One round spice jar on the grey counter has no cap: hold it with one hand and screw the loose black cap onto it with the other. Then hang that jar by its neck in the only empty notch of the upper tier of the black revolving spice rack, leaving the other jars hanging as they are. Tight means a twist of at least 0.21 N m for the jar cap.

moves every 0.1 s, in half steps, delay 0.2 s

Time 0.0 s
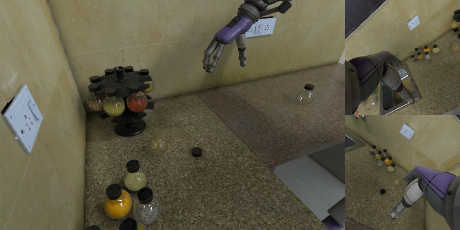C534 R540555395500600500406500466096t515488623i521606624m504606625r487607622e630492431 L567525305500600500594500534096t515512623i521394624m504394625r487393622e619490244

hold
Rm500498500
Ri498500500m500481499r500489501
Ri496500500m500456485r500458494
Ri495500500m502444462r502436467
Rm502457456r503447447
Ri498500500m502481467r502475456
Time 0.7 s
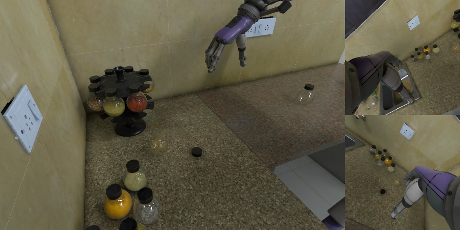C534 R540555395500600500406500466081t515488623i518606624m504563611r488565615e630492431 L567525305500600500594500534096t515512623i521394624m504394625r487393622e619490244

Rm501495486r501496477
Rm500498493r500499493
Rm500500495r500500495
Re500508506
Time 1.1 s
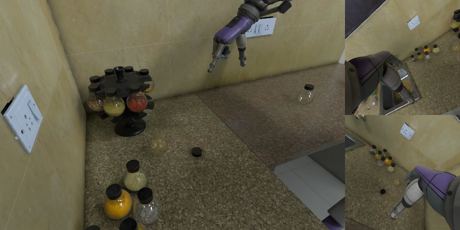C534 R540555395500600500406500466072t515488623i516605624m506543578r490540570e630492431 L567525305500600500594500534096t515512623i521394624m504394625r487393622e619490244

Re498522514
Re498532521 Lm500501500r500501500
R493506501497506501500t500506501i499494501 L497512503504498502500t500496501i500505501m500505500r500505500
R484516502490516504500t500511501i499489501 L491530505510498506500
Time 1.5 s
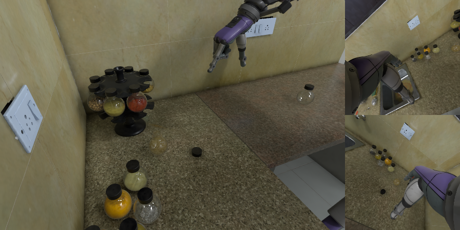C534 R540555395500600500406500466072t515488623i516605624m506544574r490540567e630496434 L567525305500600500594500534096t515512623i521394624m504394625r487393622e619490244

R472530504482528506500t500512501i500489501 L484556508518496509500i500505501m500505500r500505500
R463540506477538508500t500513500i500488500 L479578513523492512500t500495500i500504500m500505500r500505500
R458546509474544511500t500513500i500487500e472476480 L476586516527492513500t500491502i500505501m500502500
R459546509474542511500t500504500i500495500r500500499e464476477 L476582516527492513500t500497500i500502500m500502500r500502500
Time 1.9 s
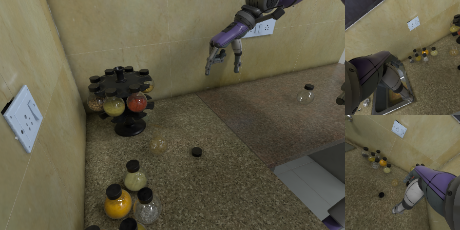C534 R534561396495599488401494486053t515501624i515592625m506544574r490540567e627495433 L563536307493599512593502537092t515507624i521401626m504400625r488400622e616497240

R463544506475540509500t500503500i500498500e464504494 L477580514525492512500t500493501i500503500m500502500
R459550505472544510500t500503500i500497500e470568535 L476588516526492515500t500502499i500499499m500501500
R451554508469552513500t500516499i501484499m500500498r500501498e475622561 L474600522530492517500
R446556510468556515500t500501500i500498500m500499500r500500501 L471608523534490518500i500498500
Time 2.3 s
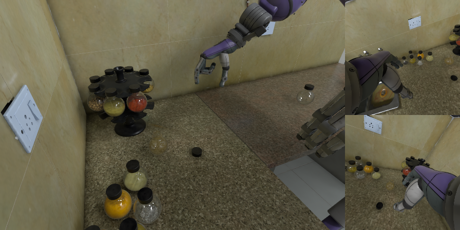C534 R526569396485596475402488514043t515507624i515586625m506544574r490540566e621493431 L558551311484595528591503542082t515501625i521404626m504402625r488402622e613506236

R446558506466556514500t500503500i500497500r500500501 L470608520534490518500
R446558504466556514500t500495500i500506500m500500501 L471606518534490518500e483602499
R446558504468556515500i500503500 L472606521534490518500e488606502
R446566504469556513500 L471608523534490518500e495620507
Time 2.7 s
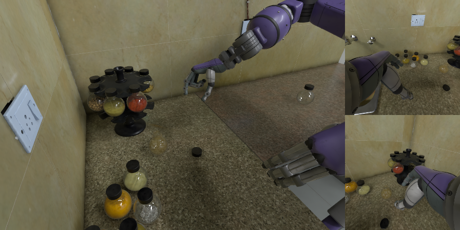C534 R515582397464585462417489554034t515513624i515579625m506543574r490540566e615519441 L552574316470583547587504549086t515504624i521402625m504402625r488402622e608525233

R447574502469552511500 L471608523534490518500e509640510
R458574498479536509500 L472598521532490517500e527654513
R473576493490518504500 L475590518528492516500e544656520
R483562493497508503500 L481570514521492513500e547626522
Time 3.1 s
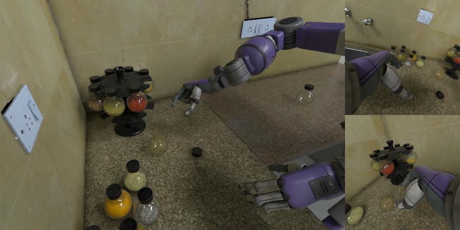C534 R501598397441572463445499584037t515511624i515582625m506544574r490540566e602547438 L544599322455561565582501557086t515504624i521403626m504402625r488402622e609559235

R489546495 L485552509515494511500e541590521
R494524498 L490526503e524546514
R498510499 L496510498
L498500499500498500500
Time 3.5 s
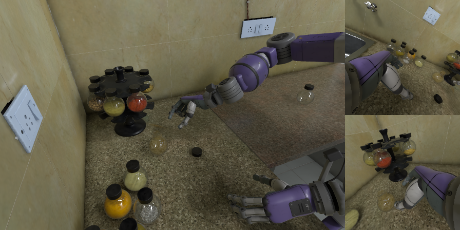C534 R499608396439571464448500586037t515511624i515582625m506544574r490540566e600556434 L541610325449550569580500560086t515504624i521403626m504402625r488402622e617579239

hold
hold
hold
hold
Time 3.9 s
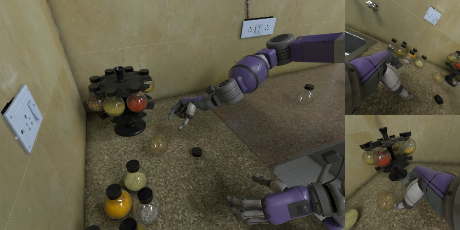C534 R499608396439571464448500586037t515511624i515582625m506544574r490540566e600556434 L541610325448550569580500560086t515504624i521403626m504402625r488402622e617580239

R487502490t500506500i500495500
R469506481
R453510472i500495500
R447510465t500503500i500497500
R453508468t501511499i501489499m500500498r500500498
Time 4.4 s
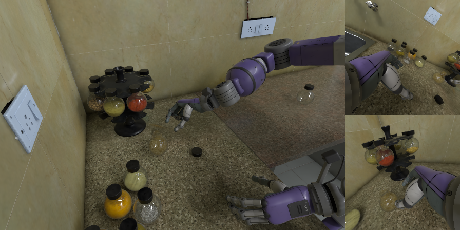C534 R493609392439571464448500586030t515516624i515578625m506544574r490540566e596562430 L541610325448550569580500560086t515504624i521403626m504402625r488402622e617579239

R460506475500500500500t500500501i500499500m500500501r501500500
R469506481t500508499i500491499m500500499r500500499
R476506484t499495501i499504501m500500501r500500501
R487502490
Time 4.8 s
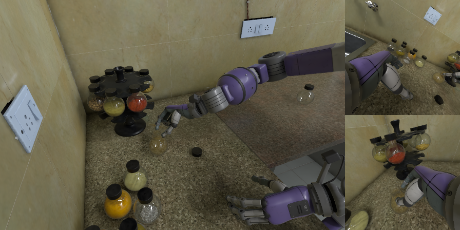C534 R484611386440571463448500586022t515521624i516572625m506544574r490540566e590569422 L541610325448550569580500560086t515504624i521403626m504402625r488402622e617579239

Rm500500501
Rt499497500i500502500
hold
hold
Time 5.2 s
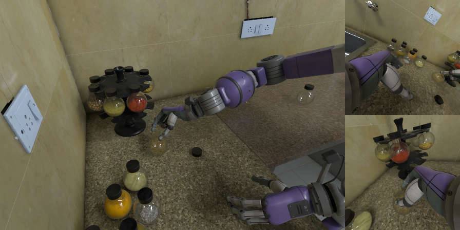C534 R482611385440571463448500586027t515518625i515575626m506544574r490540566e588570420 L541610325448550569580500560086t515504624i521403626m504402625r488402622e617579239

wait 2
Rt500501500i500494500
hold
Ri500494500
Ri500494500
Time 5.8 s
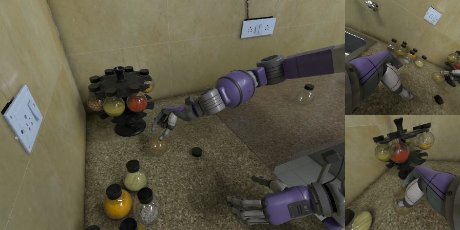C534 R482611385439571463448500586026t515517625i515573626m506544574r490540566e588570420 L541610325448550569580500560086t515504624i521403626m504402625r488402622e617579239

Ri500494500
Ri500494500
Ri500494500
Ri500494500
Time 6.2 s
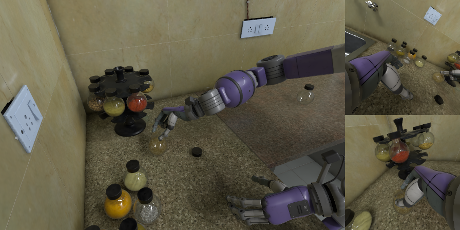C534 R482611385439571463448500586022t515518625i515566626m506544574r490540566e588570420 L541610325448550569580500560086t515504624i521403626m504402625r488402622e617579239

Ri501493500
Rt500505499i501496498
Rt500512498i501492497m500500498r500500498
Rt501517497i502489495m500500497r500500497
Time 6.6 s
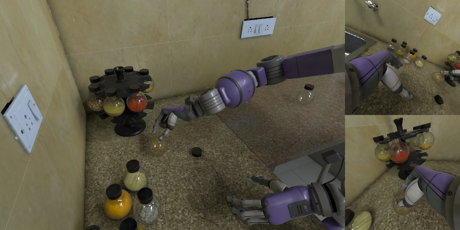C534 R482611385439571463448500586020t515517625i516560626m506544574r490540566e588570420 L541610325448550569580500560086t515504624i521403626m504402625r488402622e617579239

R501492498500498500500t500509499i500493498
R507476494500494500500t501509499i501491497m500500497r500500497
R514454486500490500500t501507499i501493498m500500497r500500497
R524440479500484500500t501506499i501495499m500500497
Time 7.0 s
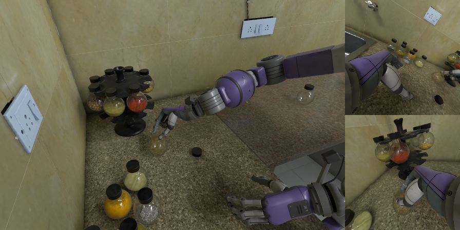C534 R482610385440571463447500585015t515522624i516559625m506544571r490540563e589569421 L541610325448550569580500560086t515504624i521403626m504402625r488402622e617579239

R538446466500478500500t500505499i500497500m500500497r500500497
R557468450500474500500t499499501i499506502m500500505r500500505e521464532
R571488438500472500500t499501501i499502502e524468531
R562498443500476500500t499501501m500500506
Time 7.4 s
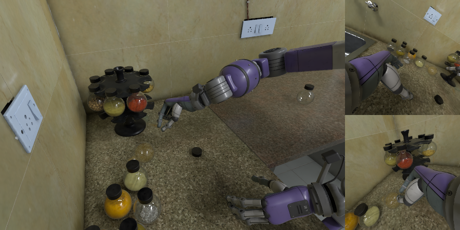C534 R489599379445571455437500577002t516531623i517550623m506544568r490540560e592562427 L541610325448550569580500560086t515504624i521403626m504402625r488402622e617579239

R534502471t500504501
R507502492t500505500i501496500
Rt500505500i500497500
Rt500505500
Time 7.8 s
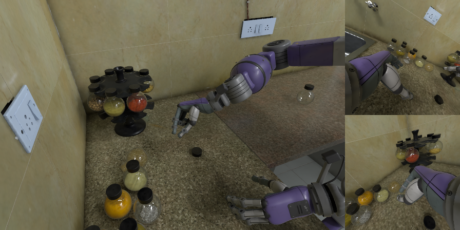C534 R500598370451571449427499569002t515531624i516554625m506544574r490540566e595559430 L541610325448550569580500560086t515504624i521403626m504402625r488402622e617580239

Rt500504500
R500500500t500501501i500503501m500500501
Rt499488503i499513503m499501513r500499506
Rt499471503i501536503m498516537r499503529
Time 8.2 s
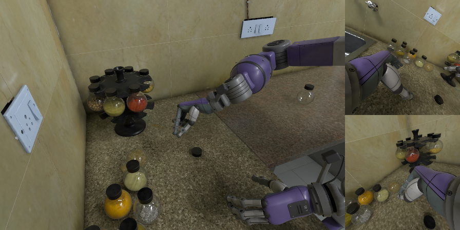C534 R500598370451571449427499569000t515537624i517551625m506544574r490540566e595559430 L541610325448550569580500560086t515504624i521403626m504402625r488402622e617580239

Rt500463500i503546499m498540547r498532552
Rt501465497i504539496m499555536r498562548
Rt501475495i504519497m500544516r499562527
Ri502510497
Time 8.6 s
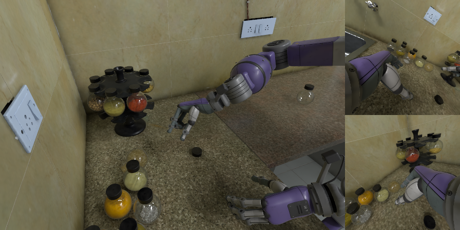C534 R500598370451571449427499569056t515507627i518590628m504567618r489552608e595559430 L541610325448550569580500560086t515504624i521403626m504402625r488402622e617580239

Rm500513500r500513498
Rr500505499
hold
hold
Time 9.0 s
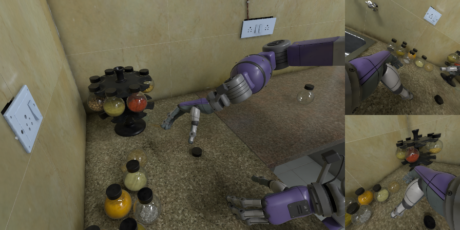C534 R500598370451571449427499569096t515489623i521605624m504603626r488604622e595559430 L541610325448550569580500560086t515504624i521403626m504402625r488402622e617580239

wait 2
R497500501t500502501i500498501m500499500
R480504502503498497500t500506502i500494502m500495500r500495500
R458510507509494493500
R435516512513492488500i500495501
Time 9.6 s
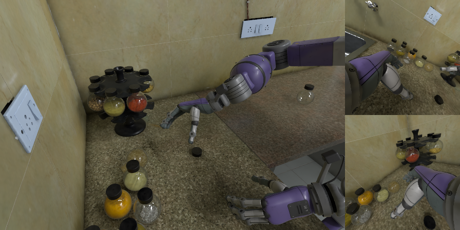C534 R498599370452572449427499568096t515490624i521604625m504605626r488606622e594560429 L541610325448550569580500560086t515504624i521403626m504402625r488402622e617580239

R420520515514490486500i501500500m500501500r500497500
R415524513516488487500t500507502i500498501m500499500
R416528511516490487500t499500500i500501500m500501500
R421540502513492488500t500506501i500496501m500498500
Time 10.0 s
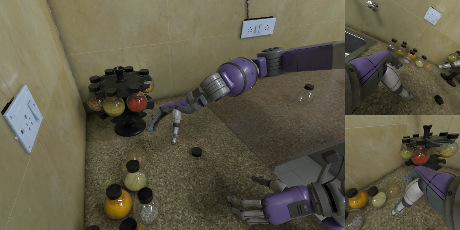C534 R482603373463581454422500562092t515495625i521600626m504602626r488600622e584564419 L541610325448550569580500560086t515504624i521403626m504402625r488402622e617580239

R429550495513492490500t500511501i500493501m500496500
R450556484t500516502i500491501m500495500
R472554478m500496500
R484546481t500488498i500506498m500501500
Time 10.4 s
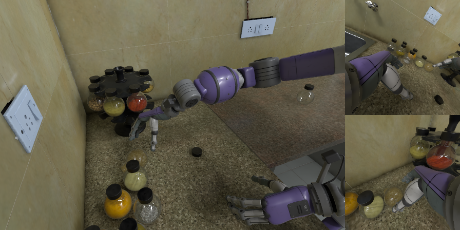C534 R468613371472586458418501557075t515506627i521593627m504599626r488600622e574567402 L541610325448550569580500560086t515504624i521403626m504402625r488402622e617580239

R489534485t500484497
R490530487
R492526488
R494514493i500501500
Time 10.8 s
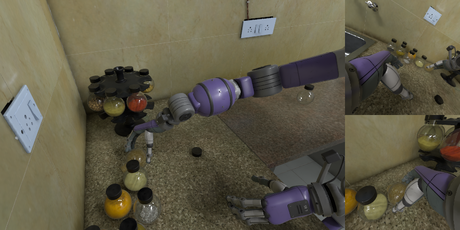C534 R466622368471587459418500558088t515496625i521598625m504599626r488600622e572570394 L541610325448550569580500560086t515504624i521403626m504402625r488402622e617580239

hold
R500500500
hold
hold
hold
